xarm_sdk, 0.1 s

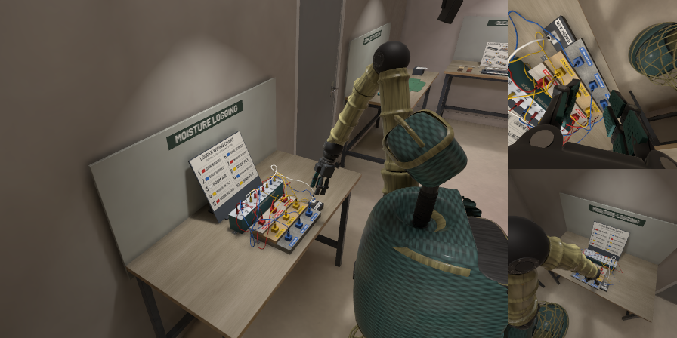R 408 -522 248, 23 12 -96, -50 87 -1, 52. Base. Camera 228 808 1166, 31 -80 -52, -94 -33 -5
arm.set_servo_cartesian([408.1, -522.0, 248.1, -179.6, 15.2, -150.1])
arm.set_gripper_position(392)
base.move(0.0, 0.0, 0.0)

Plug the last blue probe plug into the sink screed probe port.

arm.set_servo_cartesian([377.3, -555.8, 250.1, -180.0, 12.4, -150.0])
base.move(0.1, 0.0, 0.0)
